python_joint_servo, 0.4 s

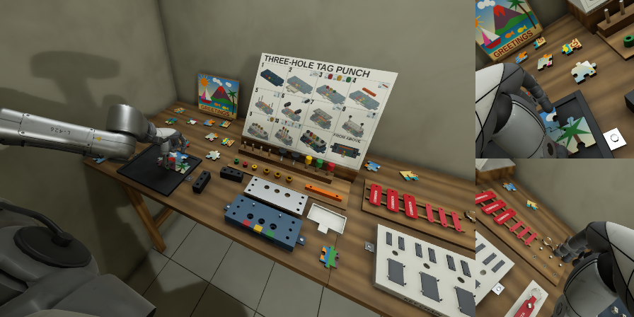R joints 49 116 -53 117 -80 42 -165, 479 -427 1049, 0 0 -100, 99 14 0, 104, tips 9 -10 133, 25 112 135, 7 113 135, -11 113 131. L joints 26 105 -59 126 41 -29 74, 514 479 892, 1 -10 -100, -100 -7 0, 30, tips 14 -18 122, 17 -83 124, 7 -47 80, -11 -44 71. Torso joints 678. Base. Head 28 42. Camera 127 39 1384, 66 35 -67, 47 -89 0
right.servo_j([0.861, 2.021, -0.930, 2.051, -1.388, 0.733, -2.883])
right.gripper.move(0.104)
right.move_thumb(0.009, -0.010, 0.133)
right.move_index(0.025, 0.112, 0.135)
right.move_middle(0.007, 0.113, 0.135)
right.move_ring(-0.011, 0.113, 0.131)
left.servo_j([0.462, 1.824, -1.022, 2.202, 0.712, -0.504, 1.296])
left.gripper.move(0.030)
left.move_thumb(0.014, -0.018, 0.122)
left.move_index(0.017, -0.083, 0.124)
left.move_middle(0.007, -0.047, 0.080)
left.move_ring(-0.011, -0.044, 0.071)
torso.move(0.678)
base.move(0.000, 0.000, 0.000)
head.move(0.484, 0.729)

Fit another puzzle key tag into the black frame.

right.servo_j([0.860, 2.020, -0.930, 2.050, -1.388, 0.734, -2.884])
left.servo_j([0.500, 1.782, -0.998, 2.232, 0.738, -0.604, 1.332])
left.gripper.move(0.039)
left.move_thumb(0.013, -0.011, 0.129)
left.move_index(0.017, -0.088, 0.130)
left.move_ring(-0.011, -0.044, 0.070)
